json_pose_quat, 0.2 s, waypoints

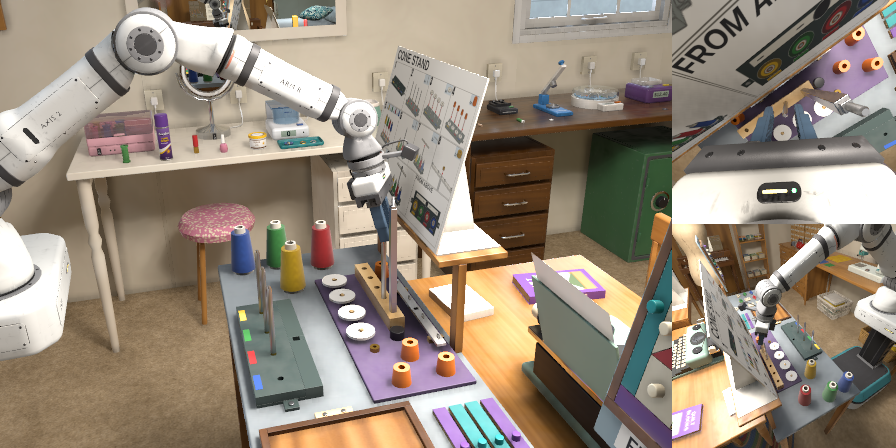R 769 -104 181, 22 -14 -97, -55 -83 0, 30. Camera 355 -1150 671, 26 88 -39, 95 -30 -3
{"arm": {"position": [0.769, -0.104, 0.181], "rotation": [0.037, 0.949, -0.285, 0.127], "gripper": 0.030}}

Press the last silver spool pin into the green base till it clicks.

{"arm": {"position": [0.768, -0.104, 0.181], "rotation": [0.038, 0.950, -0.284, 0.126]}}
